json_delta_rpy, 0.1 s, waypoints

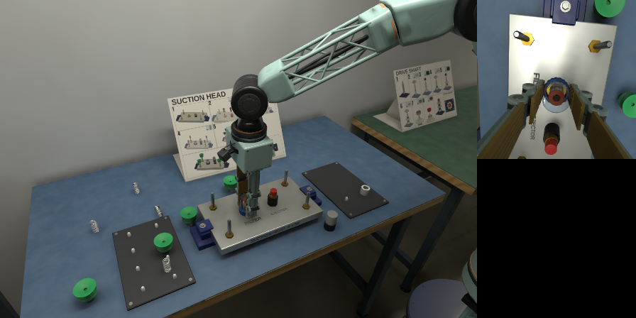R 817 -483 79, 0 0 -100, -8 -100 0, 46. Base. Camera 1161 93 707, -39 -72 -57, -88 47 1

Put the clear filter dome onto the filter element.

{"arm": {"position": {"x": 1.3, "y": 0.1, "z": -0.4}, "rotation": {"roll": -0.1, "pitch": -0.2, "yaw": -9.6}, "grip": 0.33}, "base": {"forward": 0.3, "left": -0.1, "turn_left": 0.0}}
